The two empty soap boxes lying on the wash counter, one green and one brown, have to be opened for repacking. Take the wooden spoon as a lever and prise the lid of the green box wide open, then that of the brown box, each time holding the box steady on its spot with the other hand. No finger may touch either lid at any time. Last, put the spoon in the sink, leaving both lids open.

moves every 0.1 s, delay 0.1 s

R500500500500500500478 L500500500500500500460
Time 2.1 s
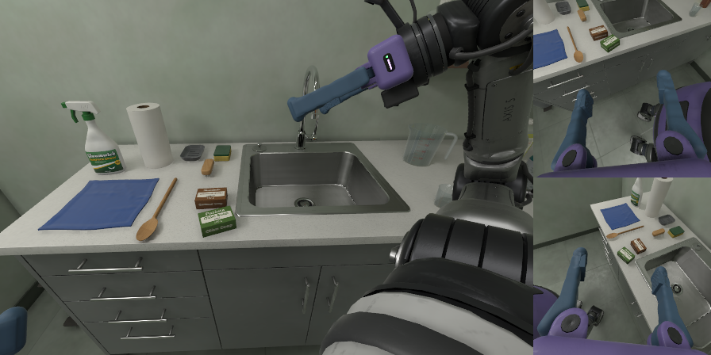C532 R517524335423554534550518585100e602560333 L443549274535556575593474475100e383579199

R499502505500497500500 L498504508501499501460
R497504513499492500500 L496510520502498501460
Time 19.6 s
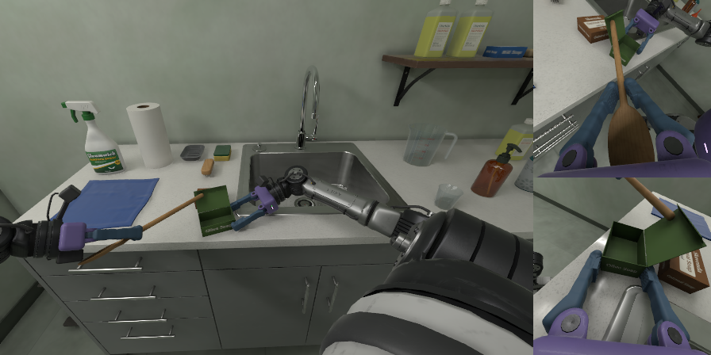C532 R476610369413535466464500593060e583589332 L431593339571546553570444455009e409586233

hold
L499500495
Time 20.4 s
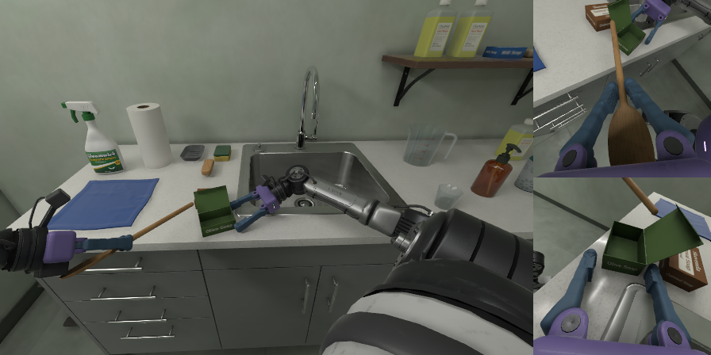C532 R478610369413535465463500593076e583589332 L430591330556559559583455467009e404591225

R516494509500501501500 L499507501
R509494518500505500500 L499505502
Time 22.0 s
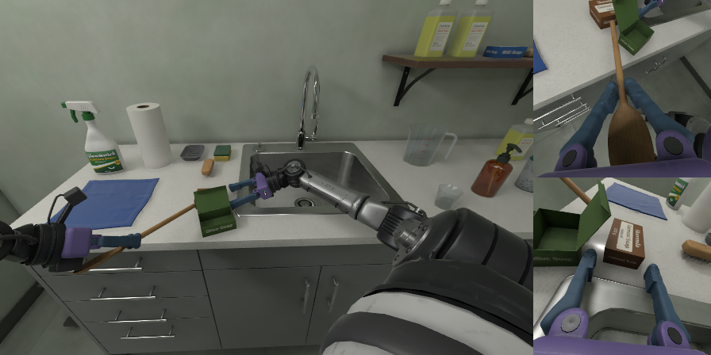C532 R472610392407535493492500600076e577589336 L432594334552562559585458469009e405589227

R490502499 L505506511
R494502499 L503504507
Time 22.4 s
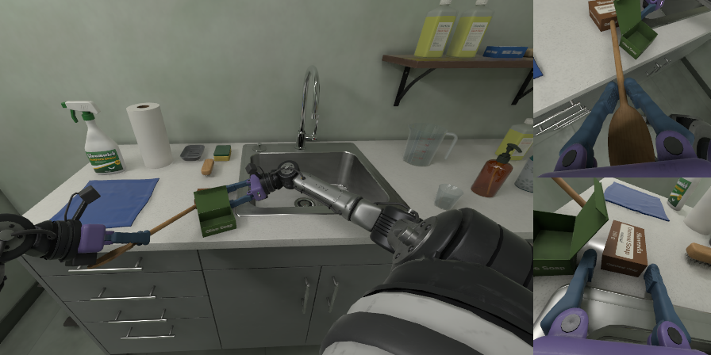C532 R468611392407535493492500600076e574591336 L434596338552562559585458469009e407589230

hold
R500500500500500500482
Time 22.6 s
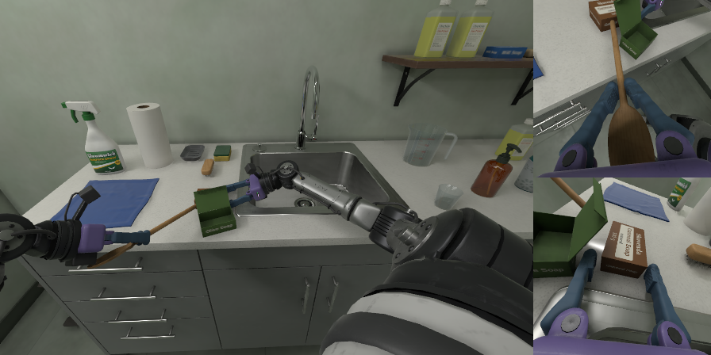C532 R468611392407535493492500600076e573591337 L434596338552562559585458469009e407589230

hold
hold
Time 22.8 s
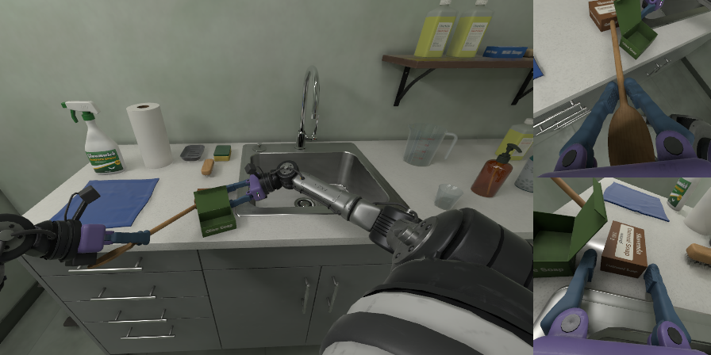C532 R468611392407535493492500600070e573591337 L434596338552562559585458469009e407589230

hold
hold
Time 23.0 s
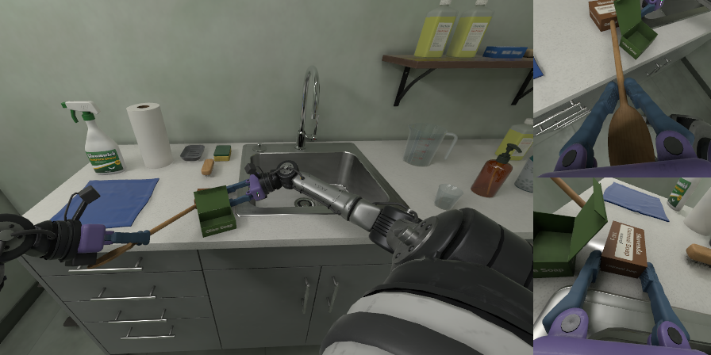C532 R468611392407535493492500600060e573591337 L434596338552562559585458469009e407589230

R500500500500500500497
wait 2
L499503505
L499505510
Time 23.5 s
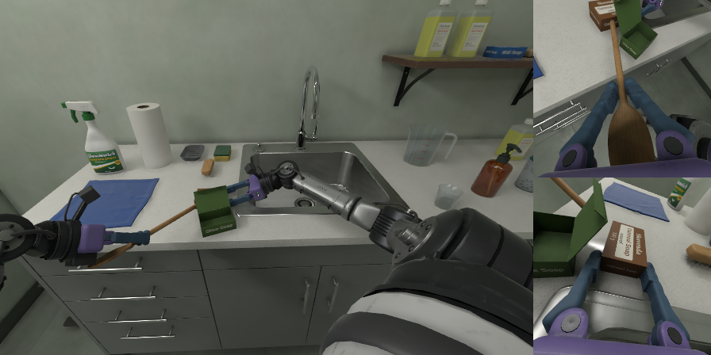C532 R468611392407535493492500600060e573591337 L434596338552562559585458469009e407589230

L499504510
L499501508
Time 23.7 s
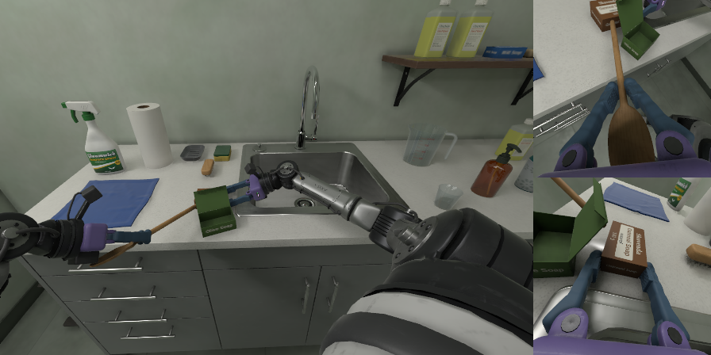C532 R468611392407535493492500600060e573591337 L434598340552562559585458469009e408588232

L500500506
L500499505
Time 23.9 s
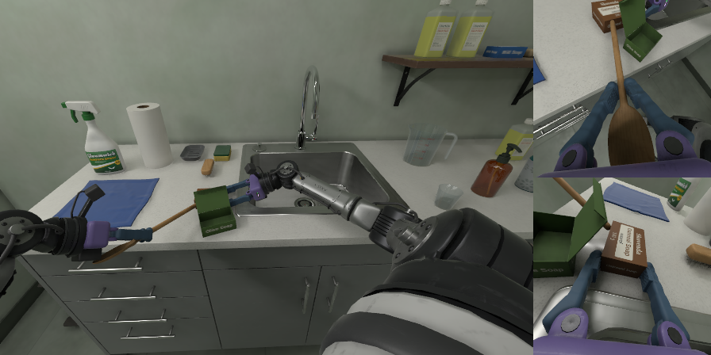C532 R468611392407535493492500600060e573591337 L433598342552562559585458469009e409587233

R500500498 L500497504
L500494503
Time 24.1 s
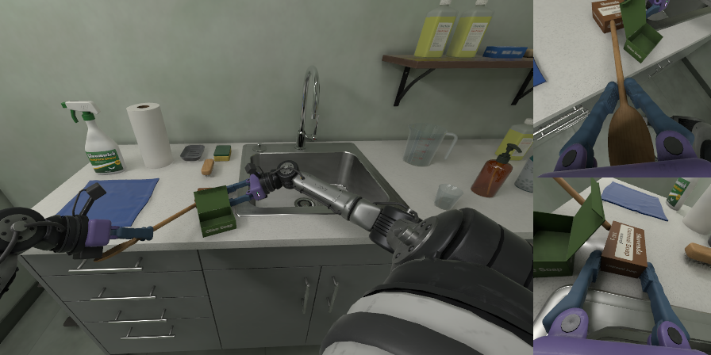C532 R468611392407535494493500600060e573591337 L433598343552562558585458469009e409586234

L500492502
L500491502
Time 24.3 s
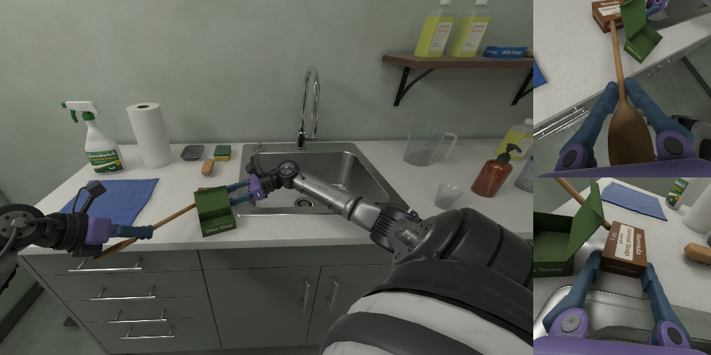C532 R468610392406535494494500600060e574591336 L433597343552563557585458469009e409585235

L500490502
L500489502
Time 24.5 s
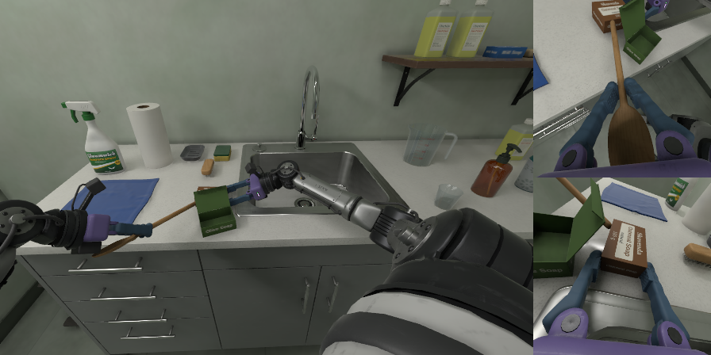C532 R468610392406535494493500600060e574591336 L433596343552563557585458469009e408584235

L500490502
L500491502
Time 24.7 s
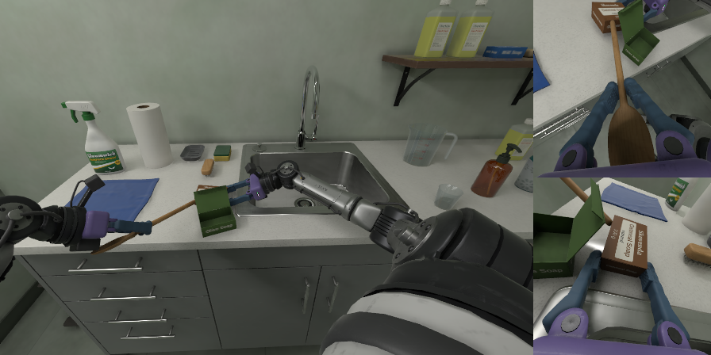C532 R468610392406535494493500600060e574591336 L433594343553563557585458468009e408583236

L499491502
L499490502
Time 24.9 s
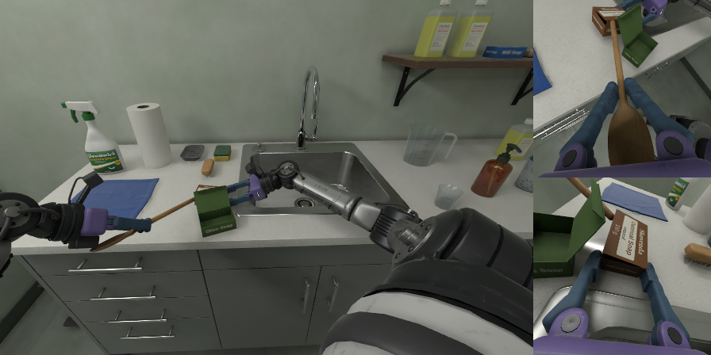C532 R468610392406535494493500600060e574591336 L433592344553562558585458468009e408583236

L499490503
L499491502
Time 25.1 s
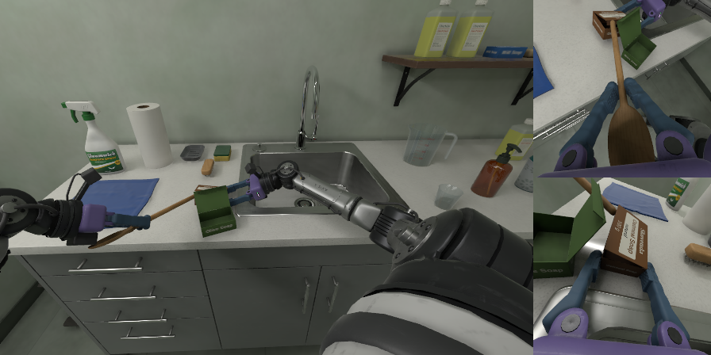C532 R468610392406535494493500600060e574591336 L433590344553562558585458468009e408582236

R500501499 L499501496
L500511489
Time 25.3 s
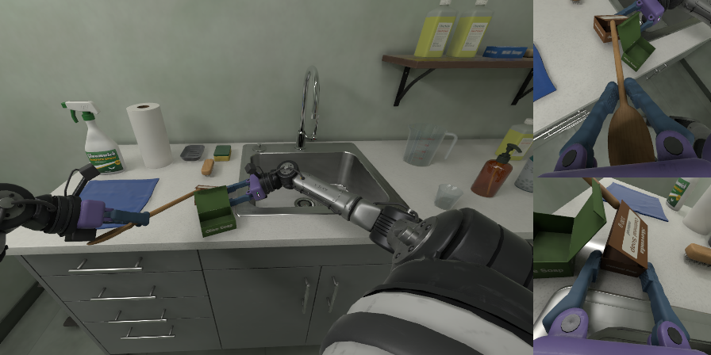C532 R468610392407535493493500600060e573591336 L433588344552562558585458469009e407581237

L500510491
L500503497
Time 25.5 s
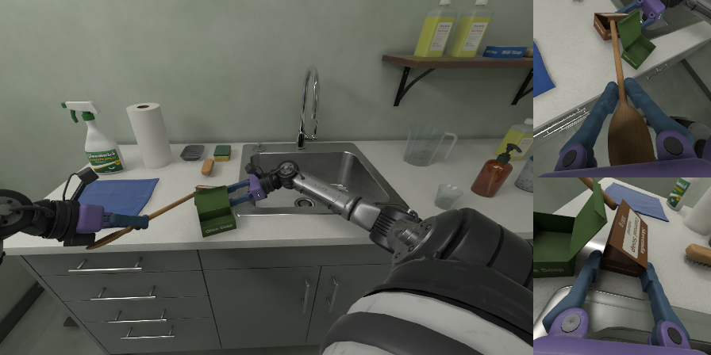C532 R468610392407535493492500600060e573591337 L433590342552562559585458469009e407584234

hold
hold
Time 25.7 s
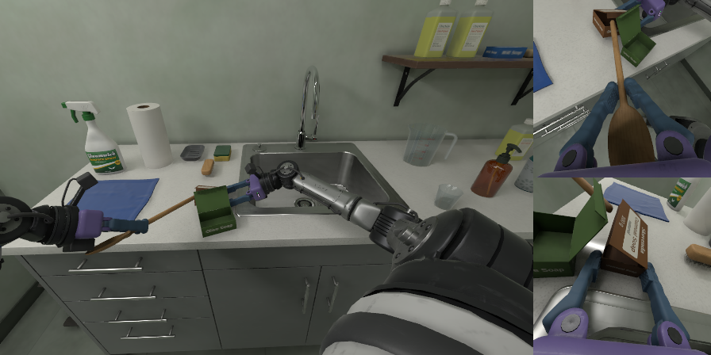C532 R468610392407535493492499600060e573591337 L433591341552562559585458469009e407584233

R500501500500501495500
R500501500500501491500 L500501500
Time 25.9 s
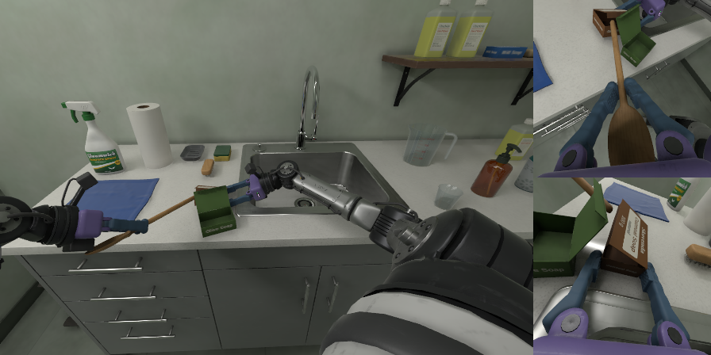C532 R468610392407536493492500600060e573591337 L433591341552562559585458469009e407584234

R501501500500500489500 L500504500
R501501500500500490508 L501507499
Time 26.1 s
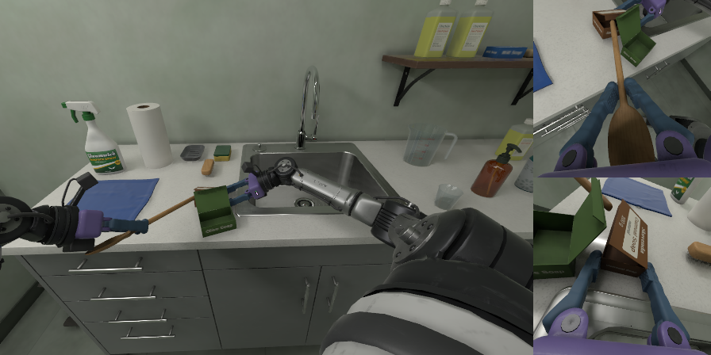C532 R468611392410543494493500600060e574588338 L433591341552562559585458469009e407584234

R501500501500500494500 L501509499
R500500501500500499500 L501508499
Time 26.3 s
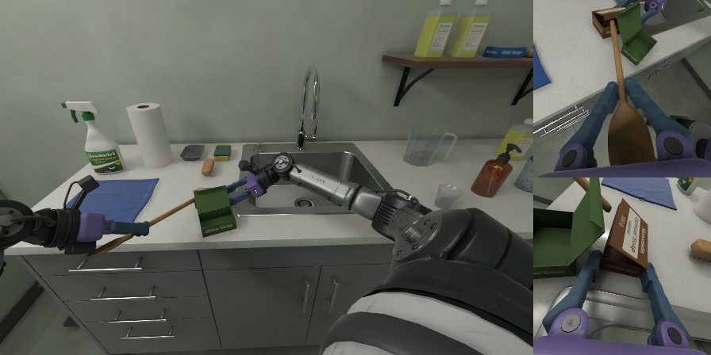C532 R468611392413549494493500600060e574585340 L433593341552562559585458469009e407585233

R499500500500500505500 L500505500e504505499
R499499500499500510500
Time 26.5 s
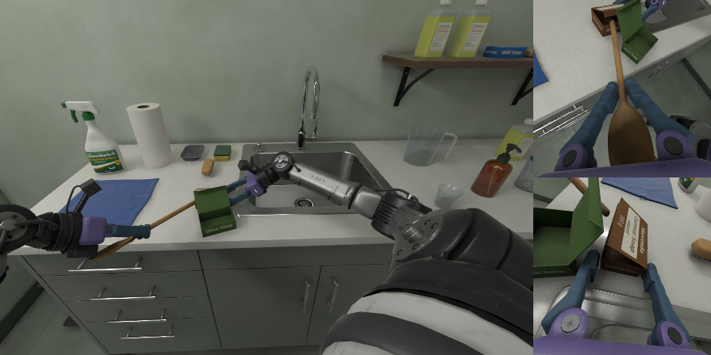C532 R468611392413549494493500600068e574584341 L433595341552562559585458469009e407586232

R500499500499500511500
R500500500500500509500
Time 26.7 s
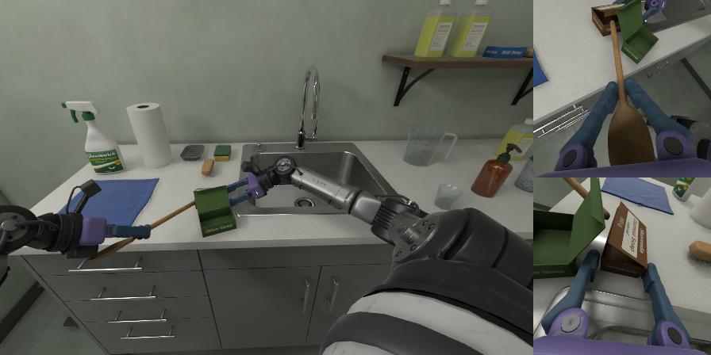C532 R468611392409541493493500600068e574587339 L433595341552562559585458469009e408587233

R500500500500500505500
R500500501500500502500
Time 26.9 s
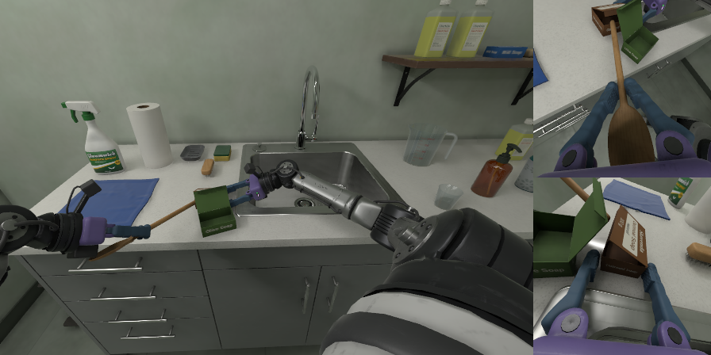C532 R468611392407536493493500600068e574590337 L433595341552562559585458469009e408587233

hold
R500500499500500500490
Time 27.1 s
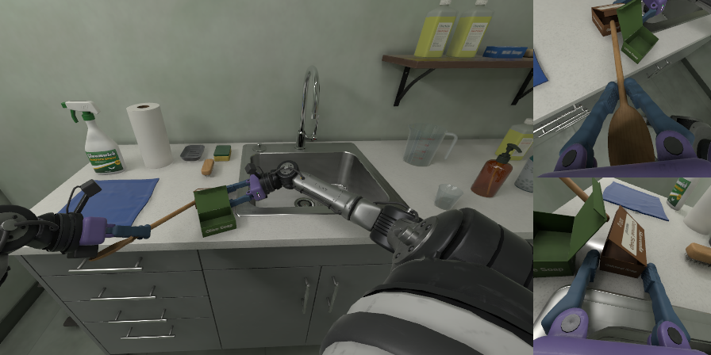C532 R468611392407535493493500600068e574590337 L433595341552562559585458469009e408587233

hold
hold
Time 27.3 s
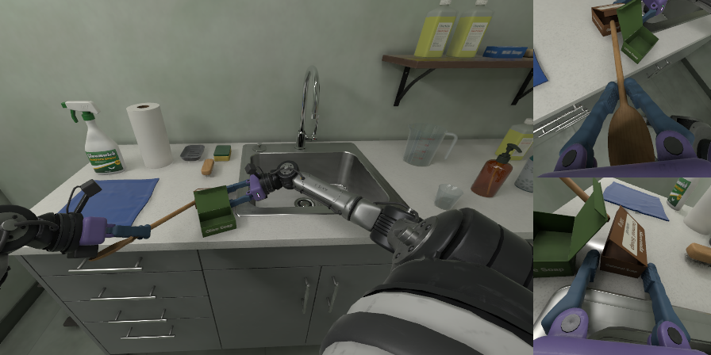C532 R468611392407535493493500600066e574590337 L433595341552562559585458469009e408587233

hold
hold
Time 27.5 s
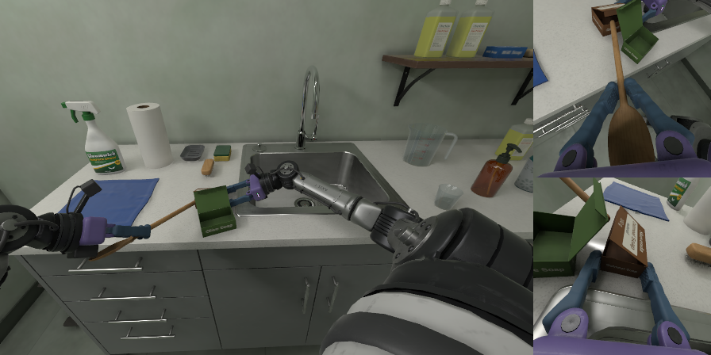C532 R468611392407535493493500600060e574590337 L433595341552562559585458469009e408587233

R500500500500500500497
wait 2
L501500507
L503500514
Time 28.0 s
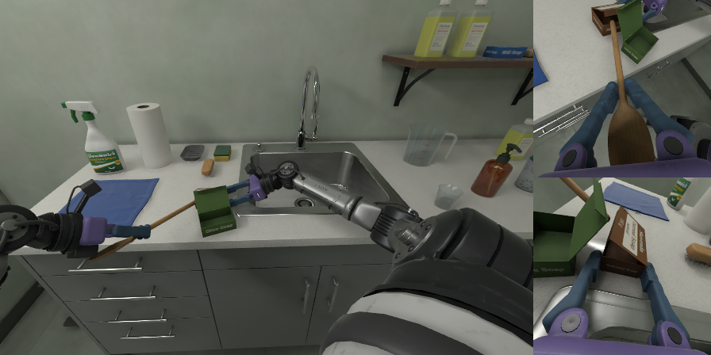C532 R468611392407535493493500600060e574590337 L433595341552562559585458469009e408587233

L504498516
L503496515
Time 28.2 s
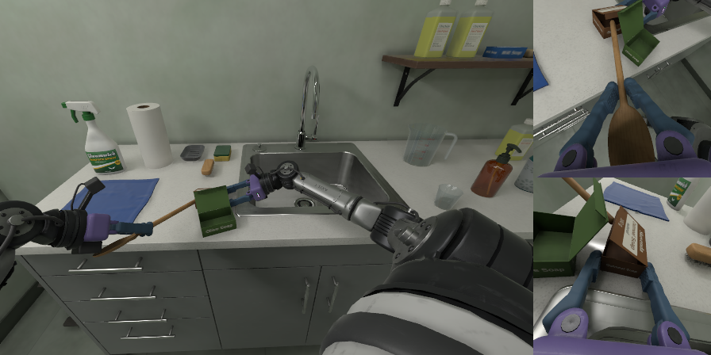C532 R468611392407535493493500600060e574590337 L434595344552562559585458469009e409585235

L502489513501499500500
L502481511502498500500
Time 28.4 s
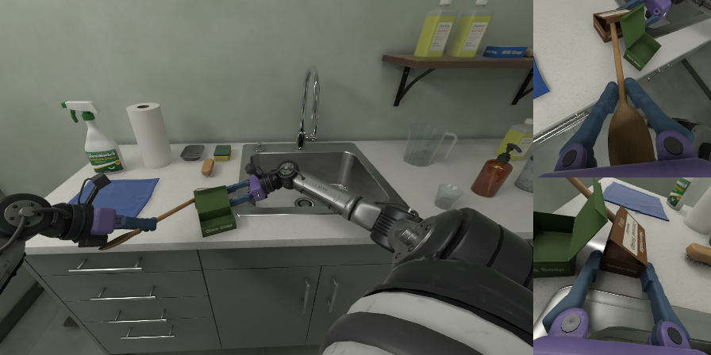C532 R468611392407535493493500600060e574590337 L435594347552562558585458469009e411582238

R500500500 L502480512501497500500
L502483515501496499500
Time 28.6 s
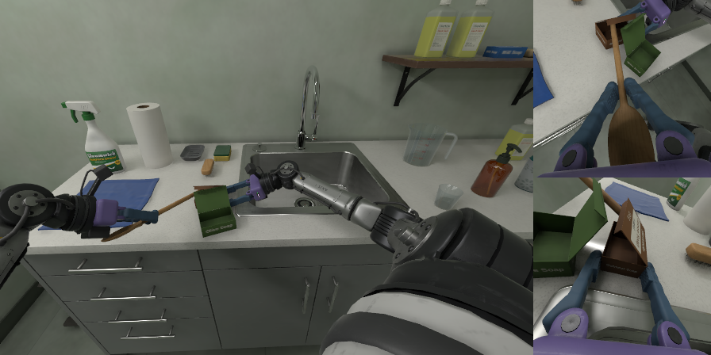C532 R468611392407535493493500600060e574590337 L435590350551562560586458470009e411580240

L502488519502496499500
L502494522503496499500
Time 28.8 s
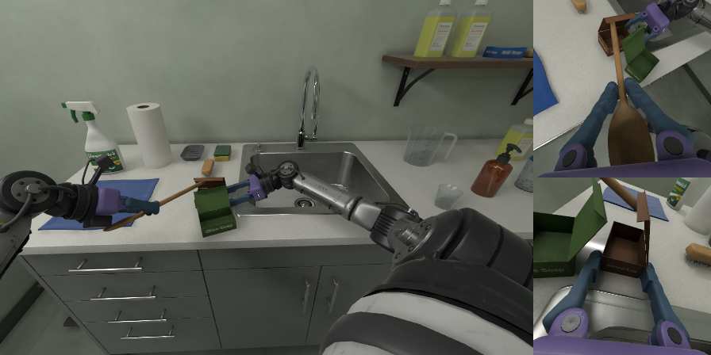C532 R468611392407535493493500600060e574590337 L436586353550562561586458472009e412576243

L502499523502496500500
L502504521502496500500
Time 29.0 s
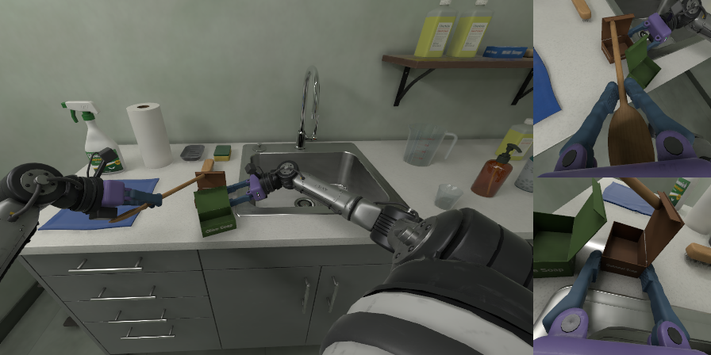C532 R468611392407535493493500600060e574590337 L436585358549560563586457473009e415573246

L502507516
L501506511501498500500
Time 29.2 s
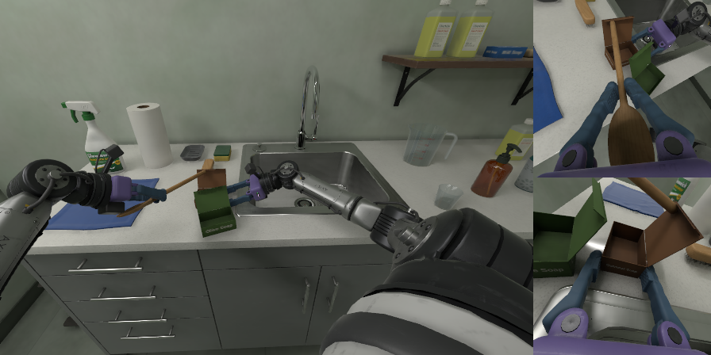C532 R468611392407535493493500600060e574590337 L437586363548560565587457475009e417571249

L500503506
hold
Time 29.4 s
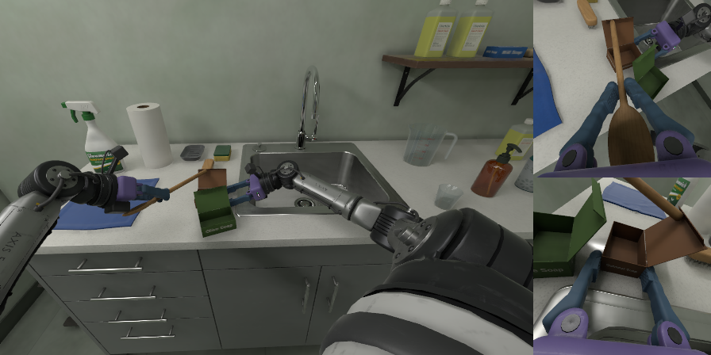C532 R468611392407535494493500600060e574590337 L437587365547559565587457476009e419569251

hold
L497500493
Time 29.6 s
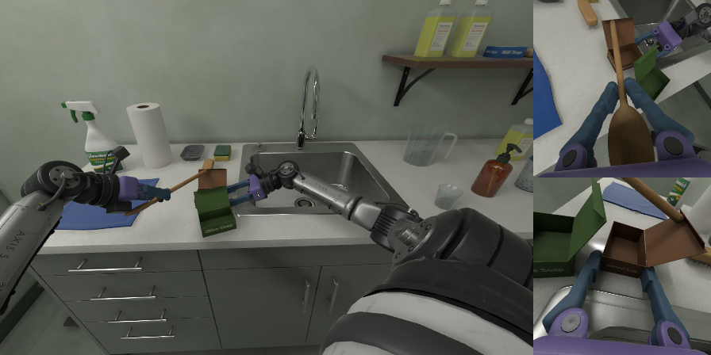C532 R468611392407535494493500600060e574590337 L437588366547559565587458476009e420569251

R500500500500499500514 L495500486501499500500
R500500500 L498496486502502501500
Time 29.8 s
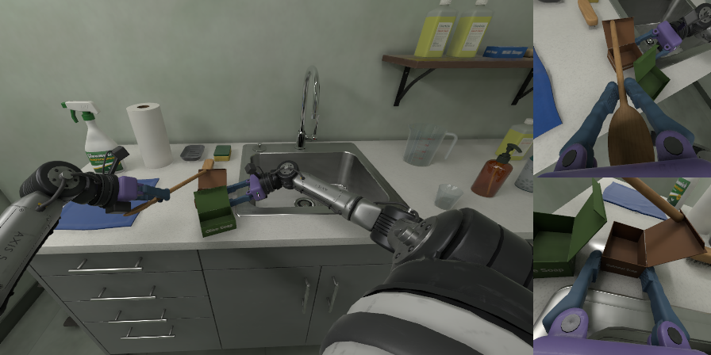C532 R468611392407535493493500600060e574590336 L437587364546559566588458476009e418570250

R501500500 L501490491504505503500
R508498501 L498490497506508505500
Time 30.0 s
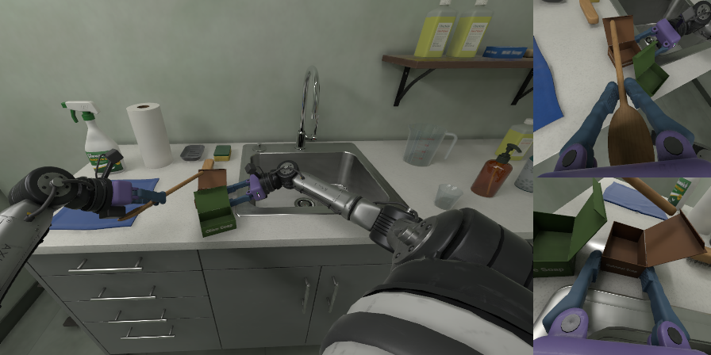C532 R468611392407535493492500600060e574590337 L436587361546558567588459475009e416574247

R515496502 L492493500509510506500
R522493502 L489495500510511507500
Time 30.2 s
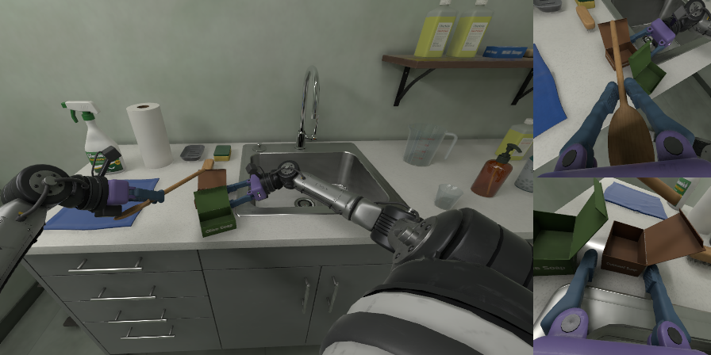C532 R469610392407535493492500600074e575590336 L436584360548557566588464468009e415573246

R527489503500499499500 L488495500510511508500
R527475505501496497500 L489494500510511508500
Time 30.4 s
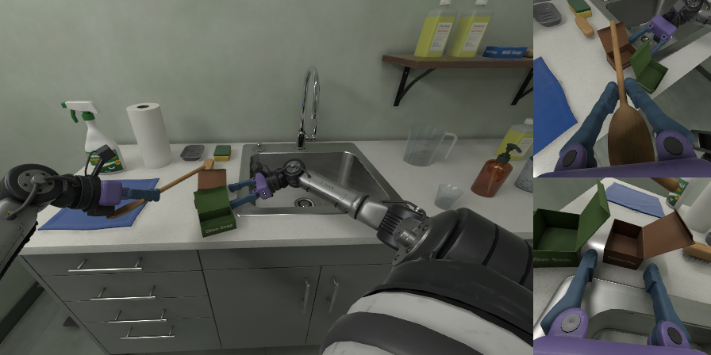C532 R474609392407535493492500600074e578588336 L433583360551555567586471458009e414572246

R522461506503493494504 L489495500510511508500
R507454505505490491500 L489495500510512507500
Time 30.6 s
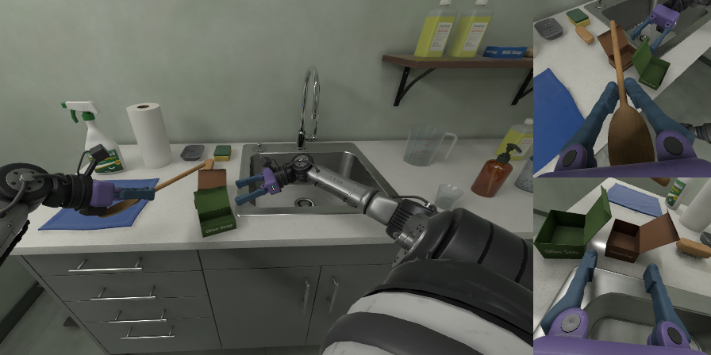C532 R480604393408537491490499599074e582584336 L431582360553553566584480449009e413571247

R493454505505488490500e478477525 L489496500509511507500
R480458506505488490500e460487526 L491497501507508506500
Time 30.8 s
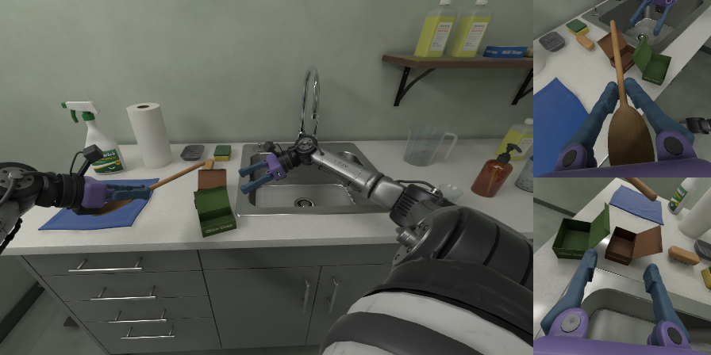C532 R482594394411544486482497598075e582577341 L428581360556551565579489440009e413569248

R469463505505489490500e448488526 L494497500505506504500
R462471504505489489500 L497498500503504502500
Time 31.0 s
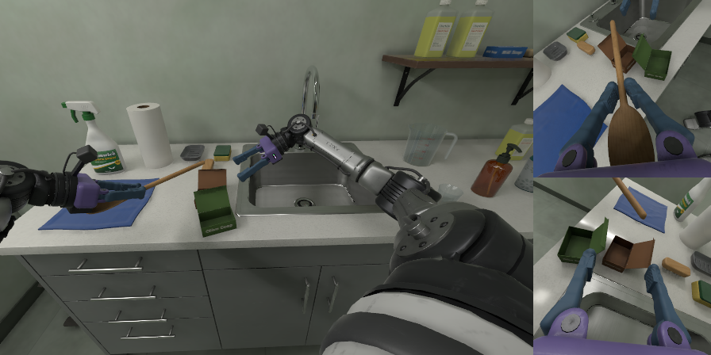C532 R478584396417551479473495596078e574574347 L426580360558550564575496434009e413566248

R460478502506488489482
R462485497506487488500
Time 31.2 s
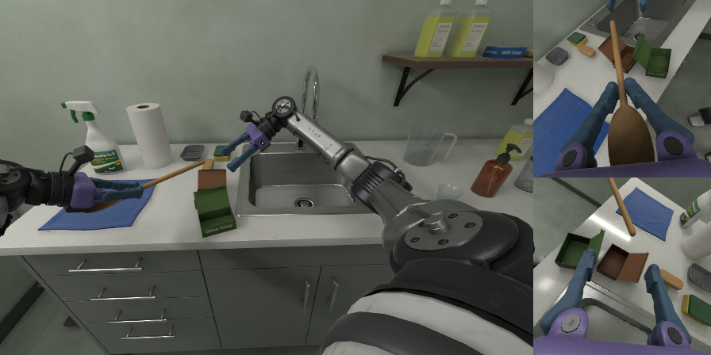C532 R470578397423559474464494593078e561571352 L425580360560549564573500432009e413565249

R465491490506487488500
R466494479506488489500
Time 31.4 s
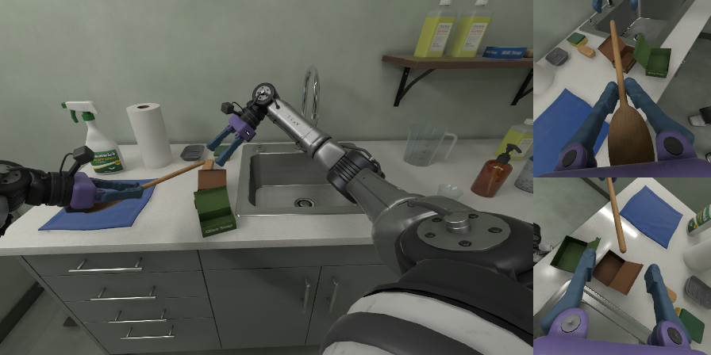C532 R462575396432567469454494588075e547565356 L425580360560549564573500432009e414565249

R466497469506488489480
R466498463506488490500
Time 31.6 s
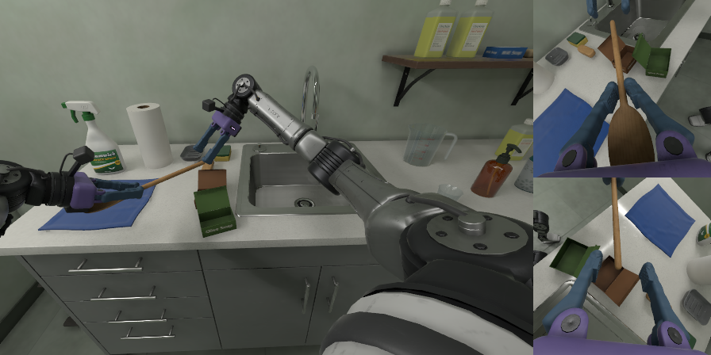C532 R454573392442574466445495583060e538561357 L425580360560549564573500432009e414565249

R465500462505489490500
R466506463505490491500
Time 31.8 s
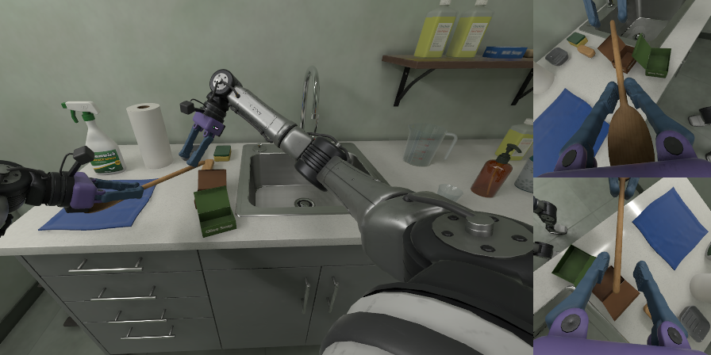C532 R446573384451580464437496577040e530559356 L425580360560549563573500432009e414565249

R469512464504491493500
R477516473502495496500
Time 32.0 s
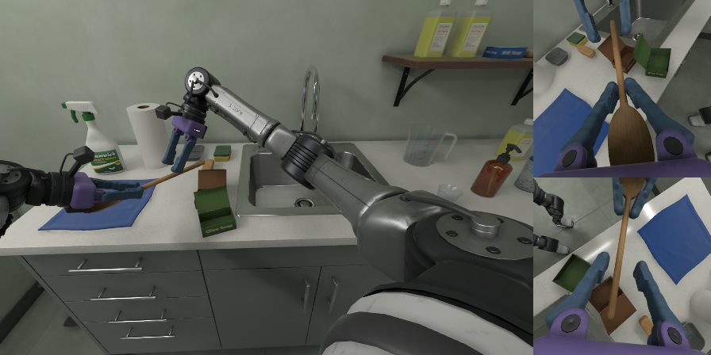C532 R438574375460584464431498572040e523558355 L425580361560549563573500432009e414565249

R485516484501498498500
R493510492
